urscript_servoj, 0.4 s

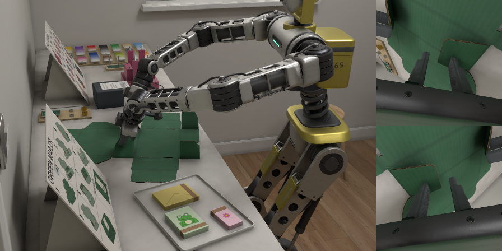R joints 77 29 -95 70 89 -40 51, 612 -80 56, 38 45 -81, 8 86 51, 34. L joints 79 21 -97 56 108 -43 26, 625 52 56, 29 -51 -81, 8 86 -51, 34. Torso joints 404. Base. Camera 553 1552 792, -9 -90 -42, -100 9 1
servoj([1.3517, 0.5040, -1.6556, 1.2289, 1.5546, -0.7057, 0.8829]) # right
rq_move(175) # right
servoj([1.3797, 0.3609, -1.6975, 0.9860, 1.8763, -0.7584, 0.4507]) # left
rq_move(175) # left
set_torso([0.404])
set_base([0.000, 0.000, 0.0000])

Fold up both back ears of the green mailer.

servoj([1.2653, 0.4814, -1.6110, 1.1710, 1.6020, -0.6253, 0.7990]) # right
rq_move(176) # right
servoj([1.2928, 0.3335, -1.6316, 0.9182, 1.9271, -0.7264, 0.3511]) # left
rq_move(176) # left
set_torso([0.405])
set_base([0.000, 0.000, 0.0002])
